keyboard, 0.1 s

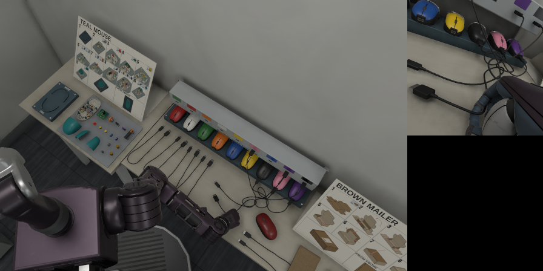R 114 1288 275, -10 97 22, 90 0 44, 0, tips 14 35 91, 16 42 92, 6 38 54, -8 36 48, -18 34 44. Base. Camera 1293, 2 90 43, 100 -2 0

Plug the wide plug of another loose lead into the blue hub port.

> w1 l1 z4 thumb -1 -10 1 index -1 11 1 middle 0 -1 3 ring 0 -1 4 little 0 -1 1
